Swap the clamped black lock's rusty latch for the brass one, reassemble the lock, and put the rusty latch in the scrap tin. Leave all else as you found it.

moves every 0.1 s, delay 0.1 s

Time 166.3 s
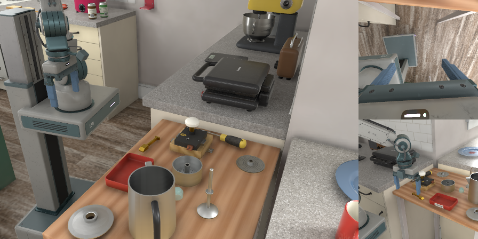C529 R414610480500600501473501404110e384518555

hold
B505500500
B518500500
B532500500
B539500500
B533500500
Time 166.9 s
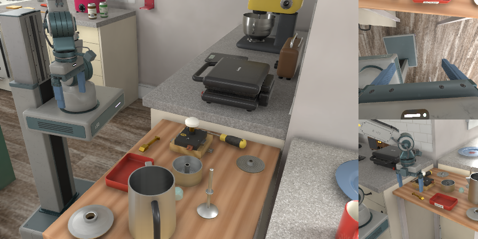C529 R425610477500600501474501404110e395518552

B517500500
hold
hold
hold
hold
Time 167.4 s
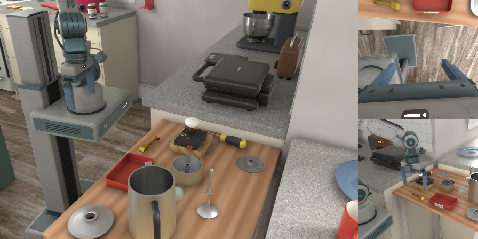C529 R428610476500600501473501404110e399518551

hold
hold
R508501500500497498460
R518503501499493496500
R532506501498487493500
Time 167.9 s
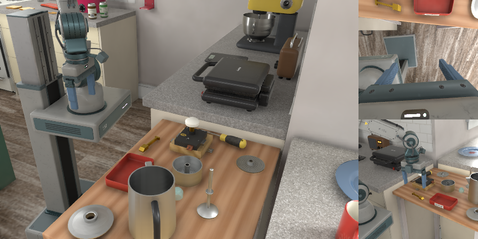C529 R430610476502600500476501403083e399518551

R544508502498482490500
R553510503499479488500
R556510504500478487500
R556510504501477487500
R556510504501477487500
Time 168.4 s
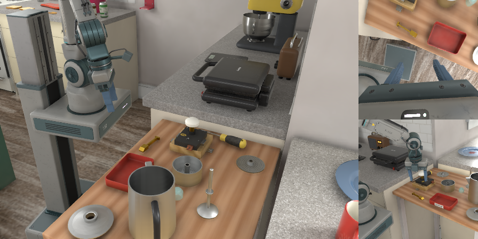C529 R457615478522597504514501401070e408518544

R556510505502477487500
R556509506504477487500
R556509506505477487500
R556510506506477487500
R555510507507477488500
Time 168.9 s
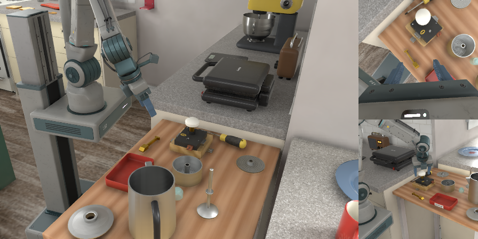C529 R486620482537590524553500415070e430522534

R554509507508477489500
R552509507509478490500
R547508506509480491500
R536506505507484493500
R523504503505490495500
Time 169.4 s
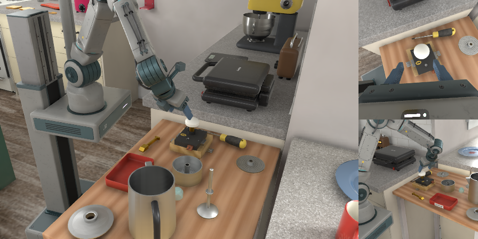C529 R509624485537579548579501438070e448531522

R511501502
R503500500501499499500e506503500
Re503501502
hold
R500501500
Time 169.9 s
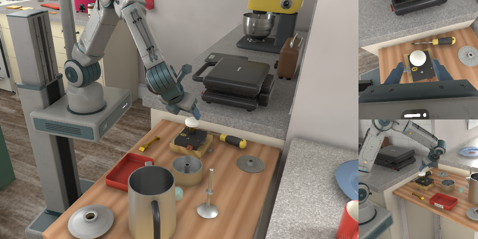C529 R513624486536576553583500444070e454535519

R501504503
R503509506500499500500
R505516508
R506520510500499500500
R507521512500499500500
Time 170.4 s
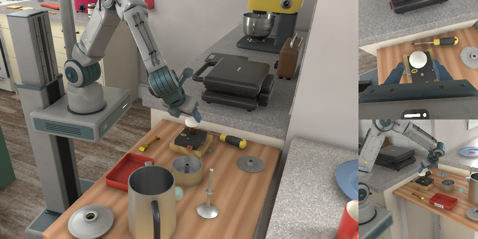C529 R515629488536576554583500444070e455536518

R507519513
R507517512
R507514510
R504509506
R502505503
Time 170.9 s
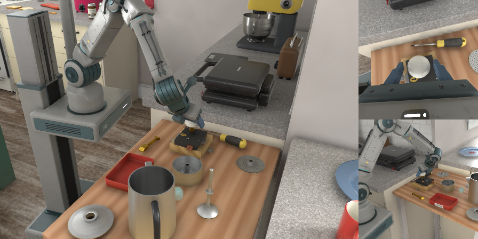C529 R518638494535576554584500445070e459538518

hold
hold
hold
R500500500500500500460
R500500500500500500460
R500500500500500500460
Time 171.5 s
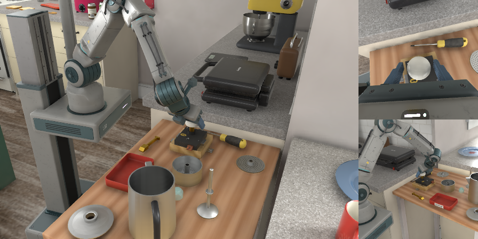C529 R519639495536576554584500445061e459539518

R500500500500500500490
R500500500500500500490
R500500500500500500490
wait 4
R500496500
R500492500
R500485500
R500480500
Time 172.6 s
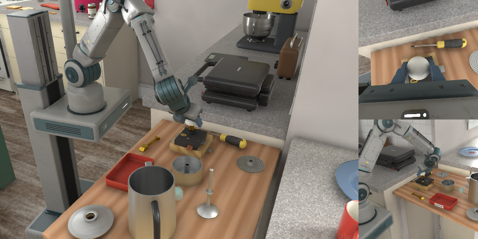C529 R519636495535576554584500445049e458537519

R501478499
R501479497499499501500
R506486490495495503500
R511494480490491506500
R519505468483487509500
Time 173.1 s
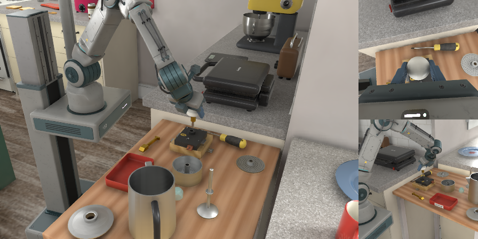C529 R520628492531580552586500449049e456535521

R524512458478483511500e535526498
R526515453475481510500e539531499
R528516451473481509500
R528514450472481507500
R529514449471480505500
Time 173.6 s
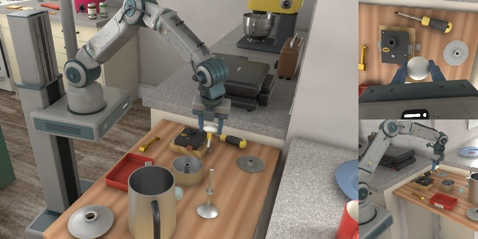C529 R534634467503599515598500481049e476552520

R531513448471480503500
R531513448471480501500
R531514451471481499500
R529517455473482497500
R524524464477485497500
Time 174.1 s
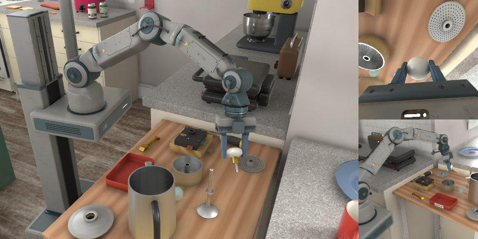C529 R549640444504595470599500512049e485563520

R517530473482488497500
R510531485489492497500
R504527493494496498500e509514504
R500521497
R500514500
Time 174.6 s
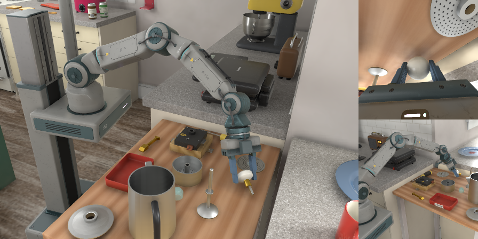C529 R556654435514586451596500527049e491572522

R499508500
R499504500
hold
hold
R500503501501500500517
hold
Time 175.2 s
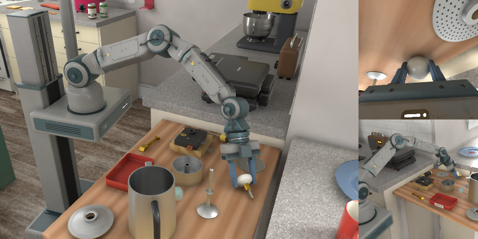C529 R556657435514586451596500527061e492574522

R500502500500500500500
hold
hold
hold
R499496501
R499491503
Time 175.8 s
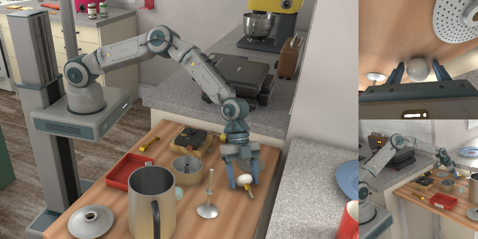C529 R556658435514586451596500527066e492575522

R498484506
R498480509
R497478509500501500500
R498479509501504500500
R497483509502514501500
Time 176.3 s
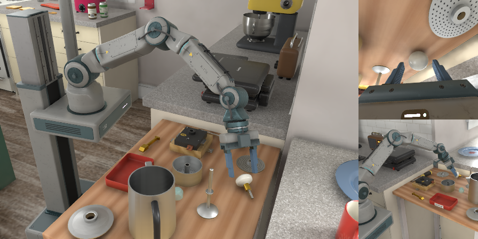C529 R555649438514586451597499526066e490569525

R496488512504526501500
R497494522506538500500
R497498531506547500500
R497500540506551499500
R498501545506551498500e512531496
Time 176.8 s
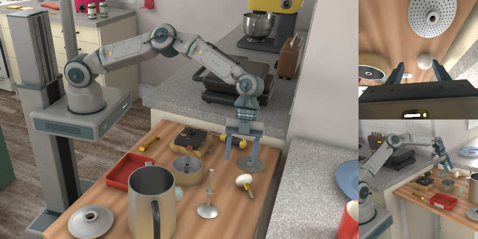C529 R553644449486590458594500467066e494576529

R499501547506552496500
R500502548506552495500
R501501547505552494500
R502500547503552494500
R505500547502552494500
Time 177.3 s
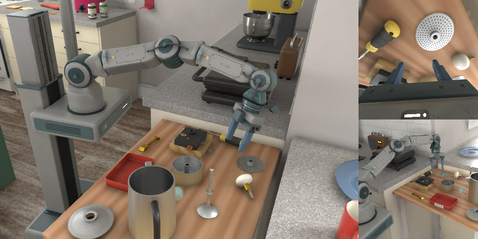C529 R553644473469595489531499405066e498585528

R507501544501551494500e500487520
R512504535500548494500
R519507524499542495500
R520509511499531496500
R516508502499519498500
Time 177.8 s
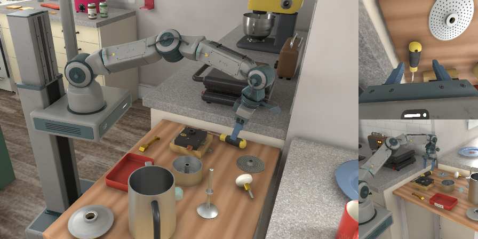C529 R560647492481598512448500415066e498583534

R509505499500509499500
hold
hold
hold
R500504499497500497480
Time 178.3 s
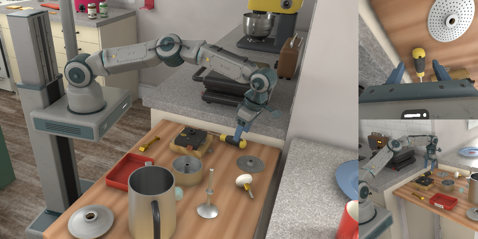C529 R562648491483598513441501419066e499585532

R500509499494500494500
R499514500493500492500
R499519499494501493500
R499519499496501496500
R499516500
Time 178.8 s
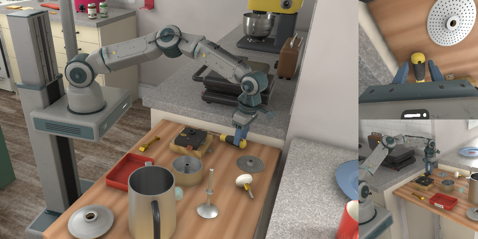C529 R562655491494600505440500420046e498579540

R499510501
R500506500
hold
hold
hold
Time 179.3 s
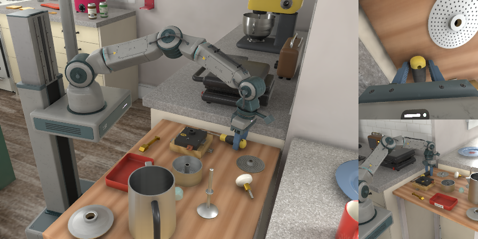C529 R562659491494600504440500420046e499580542

R500500500500500500460
R500500500500500500460
R500500500500500500465
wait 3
R500496500
R500489500e498497504
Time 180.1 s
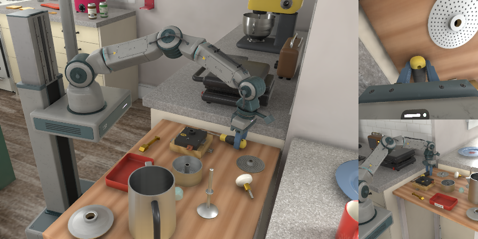C529 R562659491494600504440500420032e498580542

R499474500499500498500
R499461500497499497500
R499448500496495495500
R499444502495490493500
R498445502494478489500e476457518
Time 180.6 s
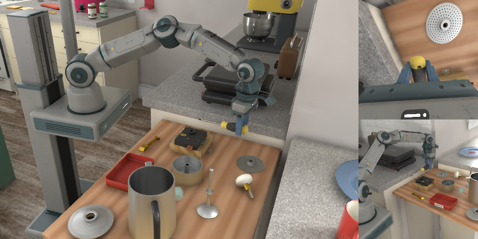C529 R561638491502600499446500416032e493567547

R498449503493467485500e470453515
R498452503495459482500e463451504
R498455504497456480500e459453491
R497463505500458477500e458458480
R496473508503464473500e460465473
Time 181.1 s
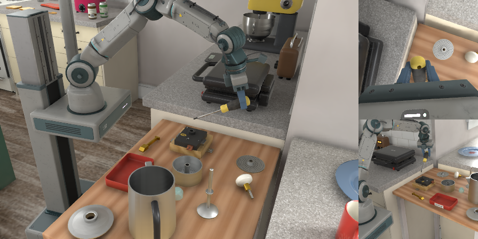C529 R560615493536593506513501401032e474543546

R495484509507472470500e464474469
R494492509511478468500e472485465
R494497509514484467500e481494464
R493497508516488466500e490502465
R493496508517493466500e497507468
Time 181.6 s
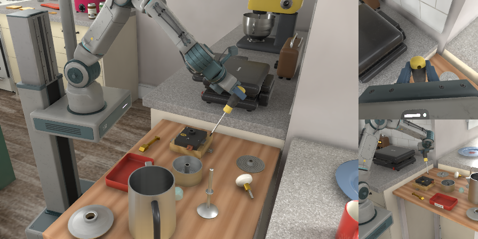C529 R558611498570561538547501412032e462536532

R493498507517498468500
R495504505515500475500
R496509503510500482500
R498513501505500490500
R498513500
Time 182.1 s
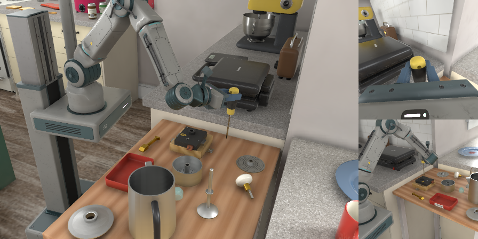C529 R555613501586513550551500414032e465543518

R499510500
R500505501
R500503501
hold
hold
R501503500500500501508
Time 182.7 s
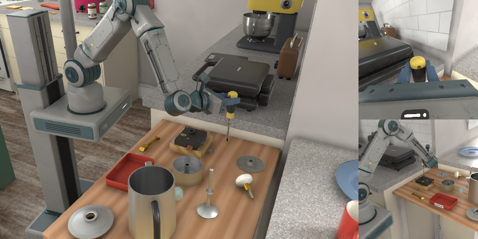C529 R555615501586512550550499414032e466544517

R501504500500500502500
R500505500497499507500
R499506500493499514500
R499508500489500521508
R499510499486500525500
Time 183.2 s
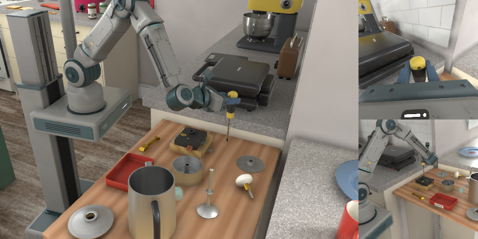C529 R555615501583525550552501414033e465542519

R499511498484500527500
R498512497484500527500
R498512497484501527500
R498513497484501527500
R499512497484501527500e517507527
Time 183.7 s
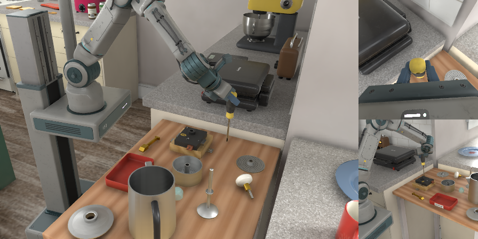C529 R554618500561570537552501414032e463537531

R498512498485500527508e523512527
R498511499485500528500
R497512498485500528500
R496513497485500528500
R496512497485500527500
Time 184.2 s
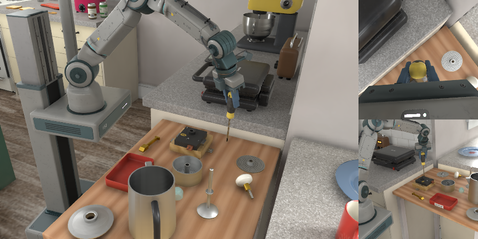C529 R552621499523596514551500414032e472542543

R498512498488501522500
R499512499491501515500
R498512498495500509500
hold
hold
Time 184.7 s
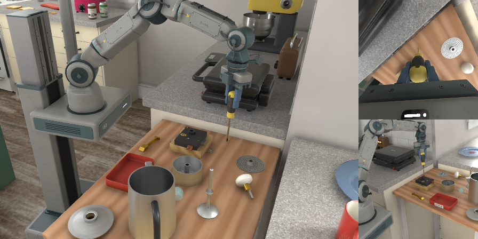C529 R551622499497600498551500414032e482552549

R500508499500500502490
R500504499
R500497499
R499487499499502501500
R497475498499508500500
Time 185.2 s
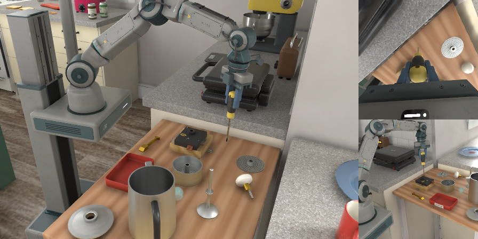C529 R552621498495600499551501414031e482552548

R494468498500515499500
R490465496500527500500e494493502
R486465494500538500500e495494503
R483475494500546500500e495495505
R480486493500551500500
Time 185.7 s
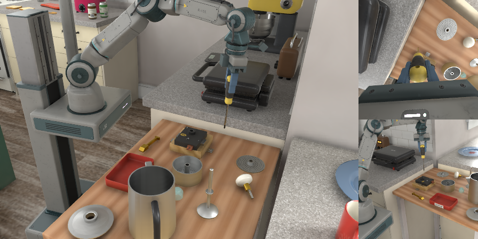C529 R546604496496600501499500400031e479548549

R480495492499554500500
R480498492499556500500
R479499492500556501500e499499510
R479499492500556500500e501500511
R480500492499555500500e501501512
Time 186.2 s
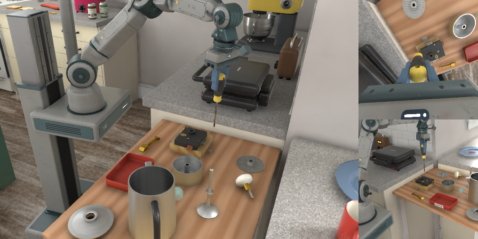C529 R536603492497600504422500437031e477546553

R480500492499555500500e500501511
R480500492500556500500e501502510
R479500491500556501500e503504510
R479499492499556501500e505506511
R480499492499556501500e506507511
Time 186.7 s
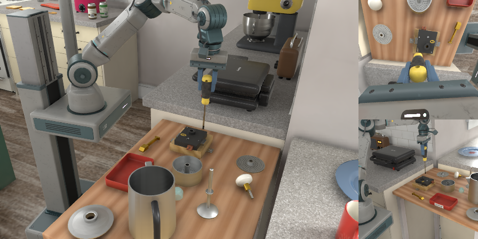C529 R526603488500600504405499532031e478547558

R480499492499556500500e507509510
R480500491499556500500e508511508
R481501492500555500500e510513507
R483501493500554500500e512515506
R488504494500547501500
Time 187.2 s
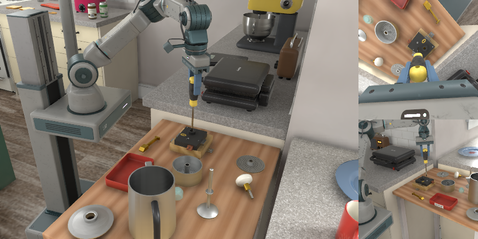C529 R516603484503600502475499597031e481552563

R493506497500537501500
R497506498499523500500
R499505499499511500500
R500503500
hold
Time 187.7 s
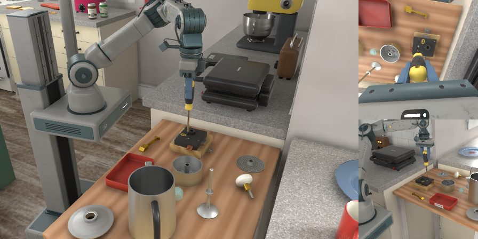C529 R514606483503600500522499597031e485558566

hold
hold
R500504501
R499508502
R499510502
R500508501500496500500
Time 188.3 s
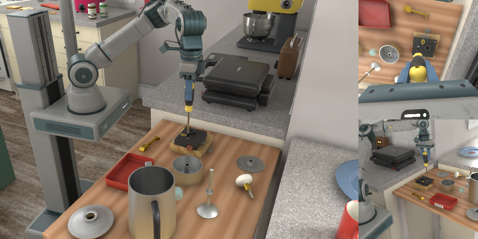C529 R514608483503600500522499598031e486559566

R500505500500478500500e497495498
R500504500501457500500e491487494
R500504500501445500500e487481492
R500504500501442500500e485480490
R501504501501442500500
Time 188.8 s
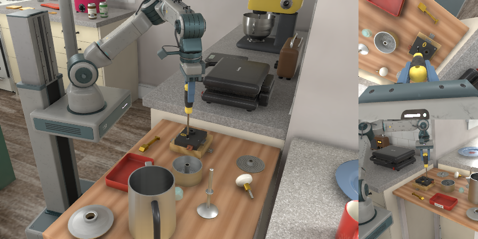C529 R513609483503600501472500596031e483554565

R501504501501442501500
R500504501501442501500e485482488
R500504500502442500500e485484487
R499503500502443500500e485484486
R499503501502442501500
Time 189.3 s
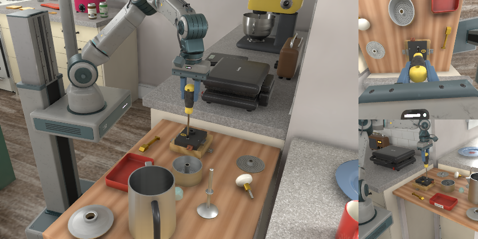C529 R513609483500600503404500527031e474544560

R499503501501442501500
R499503501501442501500e486488487
R499503500502442501500
R499503500502442501500
R499503500501442501500e488491488
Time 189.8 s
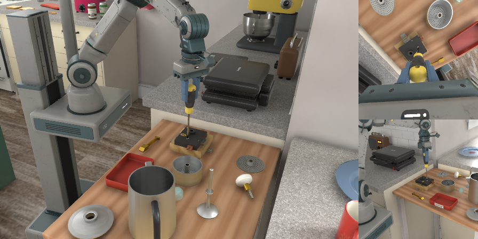C529 R513609483498600502427500432031e466537553

R499503500501442501500
R500503500501442501500
R499503500501446501500
R499503500501465501500
hold
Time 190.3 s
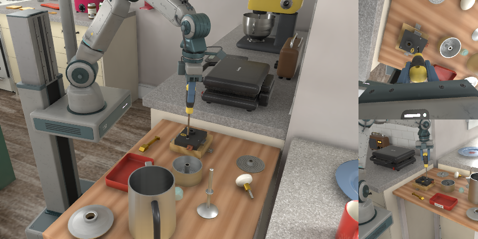C529 R513609483497600499518500402031e459532547

hold
hold
R499498500500507500500e504502504
R499493500500518500500
R499493500500534501500
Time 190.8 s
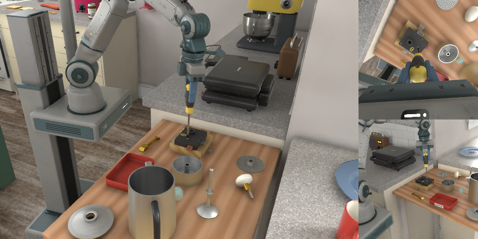C529 R513609483497600499523500403031e459532548

R500496500500546501500
R500499500500553500500
R500500501500555500500e514509511
R499500500500555500500
R501500500499554500500
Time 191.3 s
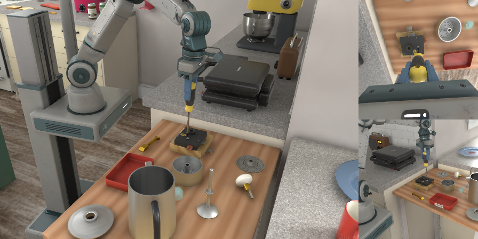C529 R513607483497600502450500414031e463535551

R500500500499554500500e515512512
R500500500500554500500
R501500500500555500500
R500500499499555500500e515514511
R499500500499555500500
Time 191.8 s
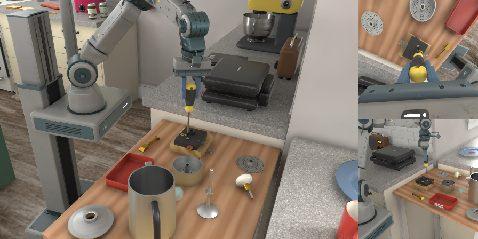C529 R513608483499600504400499503031e473542558

R501500500500554500500e517517511
R500500500500554500500
R500500499500555500500
R500500500499555500500e516520509
R500500499499552500500
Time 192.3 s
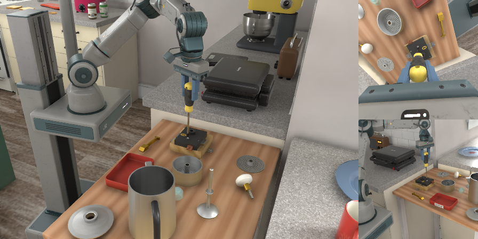C529 R514608483502600503439499579031e479549563

R500505500500541500500
R499508500500524500500
R499507500500491500500e500500500
R500507500500460501500e493490496
R500506500500444501500e488484492
